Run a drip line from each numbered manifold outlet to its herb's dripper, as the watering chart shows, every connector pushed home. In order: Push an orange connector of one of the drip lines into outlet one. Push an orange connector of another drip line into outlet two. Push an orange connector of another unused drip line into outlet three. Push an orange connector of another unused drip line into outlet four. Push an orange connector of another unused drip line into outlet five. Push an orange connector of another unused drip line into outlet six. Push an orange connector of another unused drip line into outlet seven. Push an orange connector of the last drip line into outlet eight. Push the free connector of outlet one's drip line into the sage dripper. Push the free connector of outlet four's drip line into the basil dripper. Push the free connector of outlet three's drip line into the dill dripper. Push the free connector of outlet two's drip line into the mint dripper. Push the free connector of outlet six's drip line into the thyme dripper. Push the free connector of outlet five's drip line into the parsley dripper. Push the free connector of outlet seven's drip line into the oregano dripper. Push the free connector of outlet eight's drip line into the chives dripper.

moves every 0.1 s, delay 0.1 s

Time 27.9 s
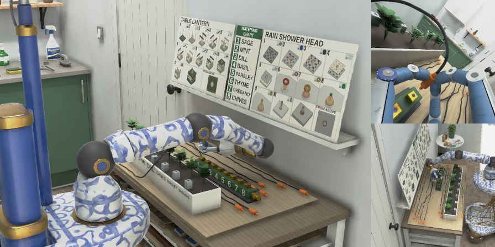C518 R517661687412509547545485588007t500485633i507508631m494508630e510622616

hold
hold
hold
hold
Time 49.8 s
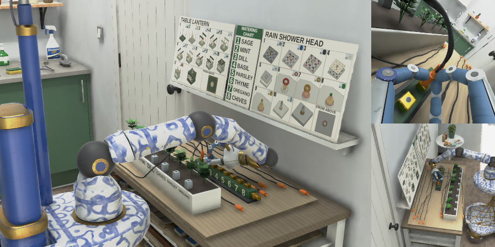C518 R523671680419519555554489584007t500485633i509506632m498508631e513618610

hold
R500499501m515485482
R500500501t500512492i487491488m509489488
Rt500501498i500499496m495497497
Rt500493500i510504500m484503501
Rt500492500i512505501m484506501
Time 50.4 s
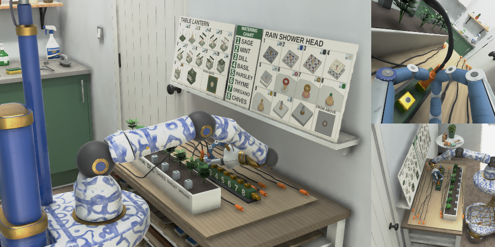C518 R523671680419519555554489584008t500484632i509507632m496508631e513618610

R500499500t500493501i512505502m485505502
R500497499t500497500i505503501m494502501
R501495497t500500501i501501500
R504493493t500501500m501499500
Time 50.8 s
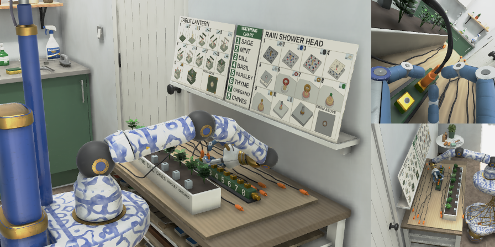C518 R523671680419519555554488583032t500476633i521512632m479512632e513618610

R507491489
R508488486497501498500
R508485484493503495500
R510480481489504493500
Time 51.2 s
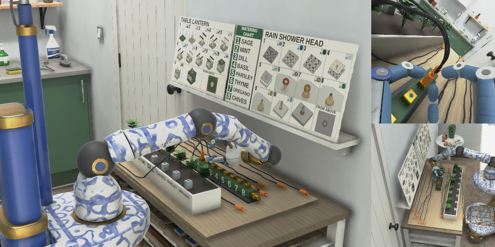C518 R525667676419521555554489583030t500477633i520512632m480511632e513614608

R512477478486504492500
R511477477485503491500
R509478478484503490500
R507480479484503490500
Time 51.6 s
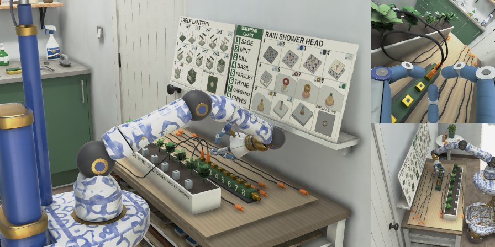C518 R530659667426540555559498581030t500477633i520512632m480511632e509598604

R505482481484502491500
R503485483484502491500
R501487485484502491500
R499489486484502490500
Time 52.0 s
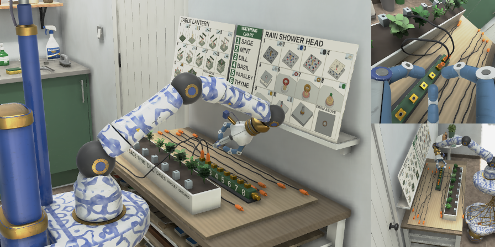C518 R533652659436561546563508577030t500477633i520512632m480511632e501585604

R498491487484502490500
R497493489485502491500
R495495491485501491500
R494497492484501491500
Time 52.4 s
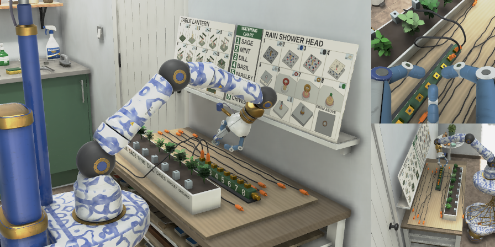C518 R532649653447578533568515572030t500477633i520512632m480511632e493576605

R493498494484502490500
R492500495484502490500
R491501495484501490500
R492502496484501490500
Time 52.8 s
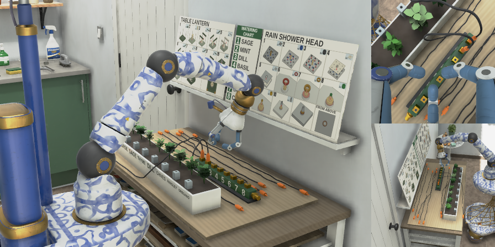C518 R530648649459590515572522566030t500477633i520512632m480511632e483570608

R492503497484502490500
R491505498484502491500
R491505499484501491500e481498516
R493505500487501492500
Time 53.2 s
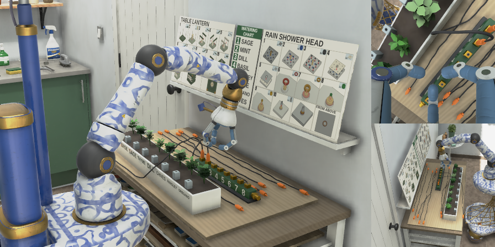C518 R527650647472596495577525558030t500477633i520512632m480511632e476567613

R495504500490501493500
R497502499494500496500
hold
R500500500
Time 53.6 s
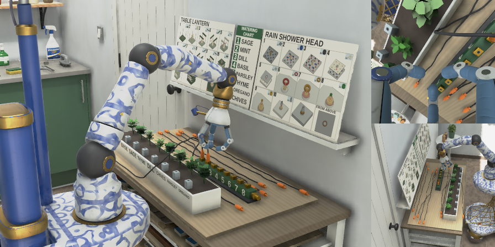C518 R525651647482596481580526554030t500477633i520512632m480511632e470567617

hold
hold
B500493500
B501482500
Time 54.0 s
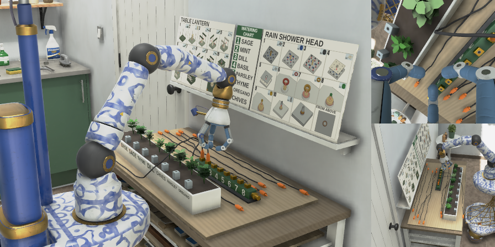C518 R525651647482596481580526554030t500477633i520512632m480511632e470567617

B502470500
B503460500
B503451500
B504444500
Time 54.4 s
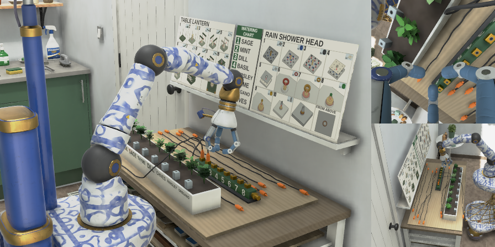C518 R531652638482596480580526554030t500477633i520512632m480511632e477567608

B504442500
B504443500
B503446500
B503452500
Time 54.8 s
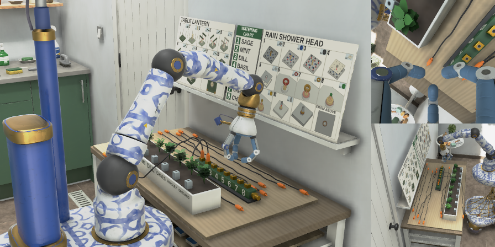C518 R545652618482596481580526554030t500477633i520512632m480511632e491567589

B503462500
B502474500
B501486500
hold
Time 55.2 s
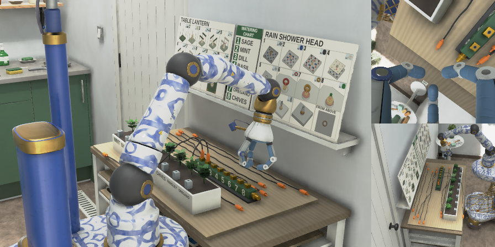C518 R555652604481596481580526554030t500477633i520512632m480511632e501567575

hold
hold
hold
R496509502
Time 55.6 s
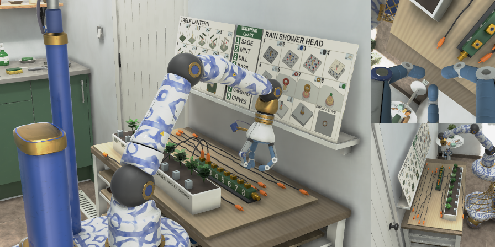C518 R556651604482596481580526554030t500477633i520512632m480511632e501567574

R492520504
R489529506
R488535506
R488538506
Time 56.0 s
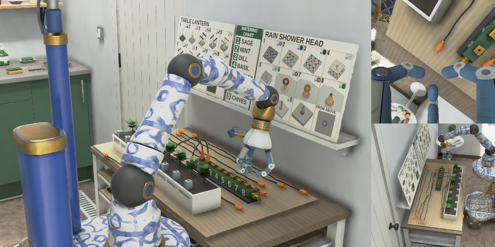C518 R553659605481596481580526553030t500477633i520512632m480511632e501568576

R489538505
R492532503
R493525501
R496513501
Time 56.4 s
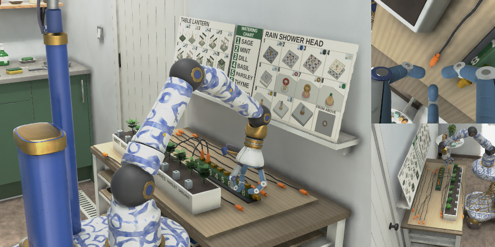C518 R548675607481596480580526553030t500477633i520512632m480511632e503572581

R499504501
R500500500
hold
R500501499
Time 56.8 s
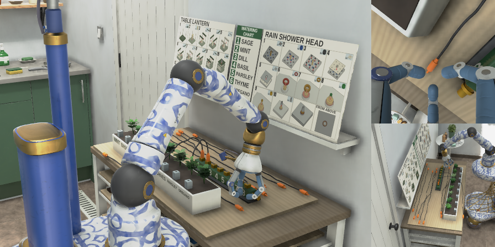C518 R547678608481596481580526554030t500477633i520512632m480511632e503573582

R498511499498500498500
R495521498496500497500
R495521498496500498500
R498514499
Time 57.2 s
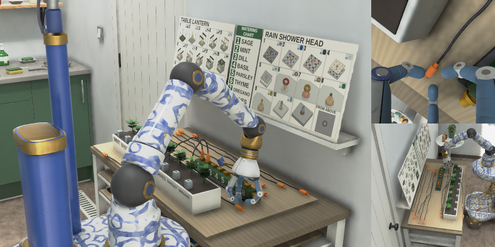C518 R546684607484596477581526553030t500477633i520512632m480511632e503575584

R500508500
R500505500
R500503500
hold
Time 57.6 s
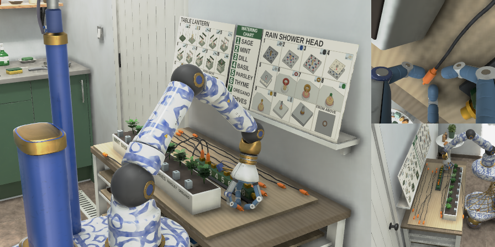C518 R546687607484596476581526552030t500477633i520511632m480511632e503577586

Ri500500501
hold
Rt500502500i499499501m502499500
R500500499t500505500i497498501m504498500
hold
Rt500504500i496498501m504498500
Rt500504500i496498500m504498500
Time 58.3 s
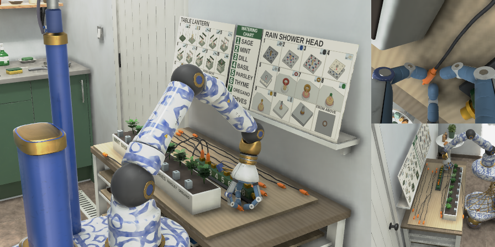C518 R546687607484596477581526552023t500481633i518510632m483510632e503577586

Ri496498500m504498500
Rt500498500i496498500m504497500
Ri496498500m499500500
Ri496498500
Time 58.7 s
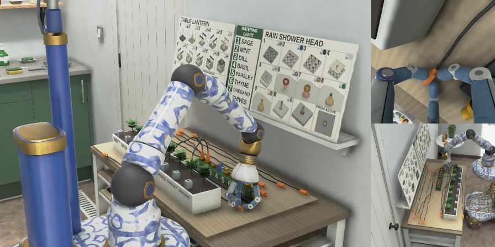C518 R546687607484596476581526552015t500483633i513507632m487508633e503577586

Ri496498500
Rt500503498i497498497m505497497
Rt500505498i497498497m506496497
hold
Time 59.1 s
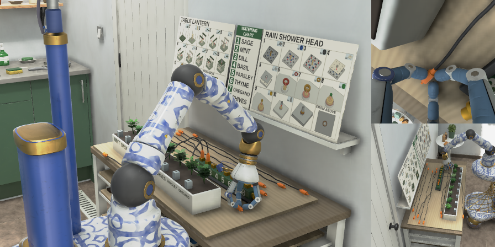C518 R546688607484596476581526552014t500482632i510506632m487508632e503577586

Ri497497497m504497498
Rt500505498i496497497
Rt500506497m504496497
R500501500t500506496i495496496
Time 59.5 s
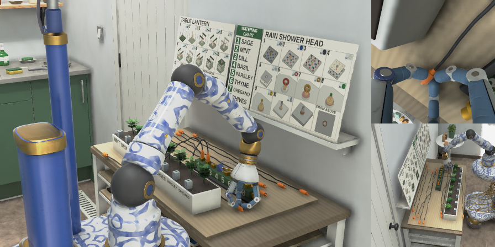C518 R546688607484596476581526552011t500482633i509506631m491507631e503577586

R500502500t500507496m504495497
Ri494495496
R500503500t500508495m504495496
Rt500509494i493494495m505494495
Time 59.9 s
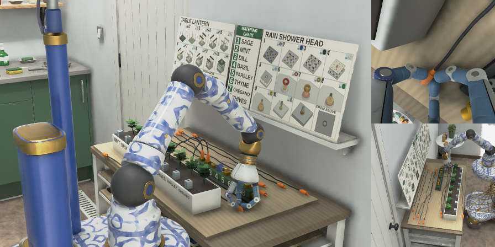C518 R546688607484596476581526552010t500482633i509506631m492507630e503577586

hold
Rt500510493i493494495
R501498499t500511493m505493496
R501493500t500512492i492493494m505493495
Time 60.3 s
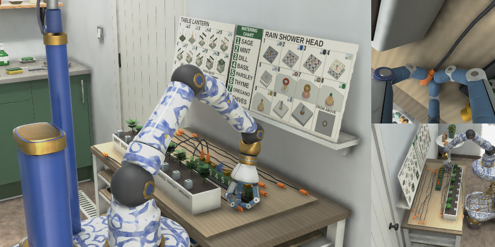C518 R546688607484596476581526552009t500482633i509505630m493506629e503577586

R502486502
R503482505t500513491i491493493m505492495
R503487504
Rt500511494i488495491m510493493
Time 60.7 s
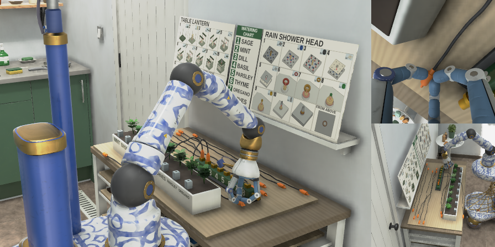C518 R547683608484596477581526552003t500486631i507502629m495504628e503575585

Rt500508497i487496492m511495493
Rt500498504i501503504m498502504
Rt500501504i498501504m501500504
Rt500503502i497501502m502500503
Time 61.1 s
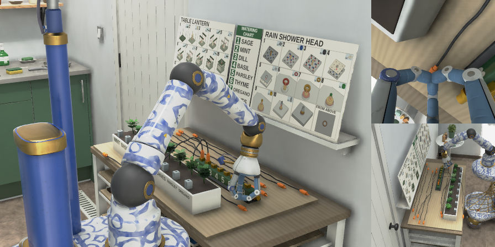C518 R547682608484596476581526552000t500490630i506501630m494503630e503575584

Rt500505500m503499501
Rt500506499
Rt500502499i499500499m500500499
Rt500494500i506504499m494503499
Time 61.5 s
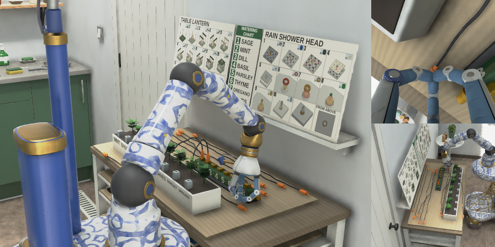C518 R547682608484596476581526552000t500492634i507503634m494504634e502575584

Rt500487499i511507498m488506499
Rt500486500i512507499m488507499
Rt500491499
hold
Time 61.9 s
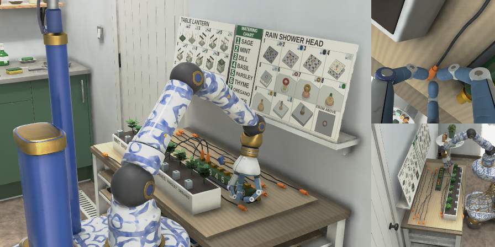C518 R547682608484596476581526552021t500481634i516509633m484509633e502575584

Rm498501500
hold
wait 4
R500498500
R499494500
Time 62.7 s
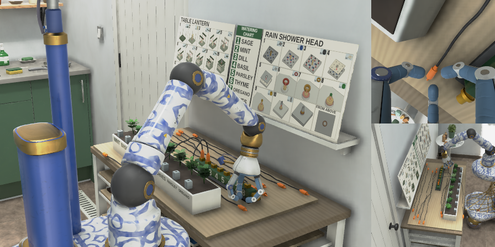C518 R547682608484596476581526552030t500477633i520511633m480512633e502575584

R499492500
R499492500
R500494500500499500500
hold
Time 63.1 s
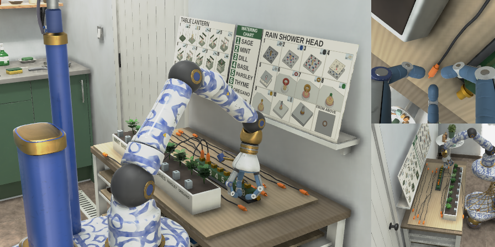C518 R547679608484596476581526553030t500477633i520511633m480512633e502574583

hold
hold
R503513497502497498500
R506524494503495496500
R504522495502496496500
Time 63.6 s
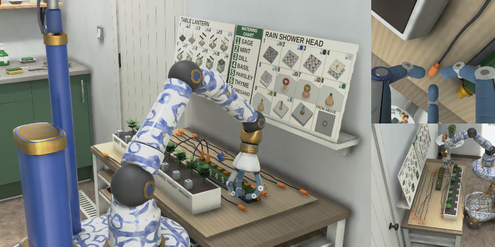C518 R547680608486596477580525555030t500477633i520511633m480512633e502574583

R501514498501498498500
R500508500
R501505500
hold
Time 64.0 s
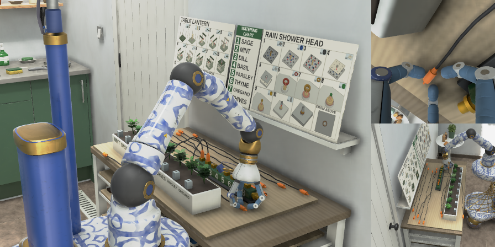C518 R549687607490597478579521558030t500477633i520511633m480512633e503575584

R500502499
hold
Ri501502501
R500501499t500504500i499500501m502499500
Rt500506500i497499501m504497500
R500500499
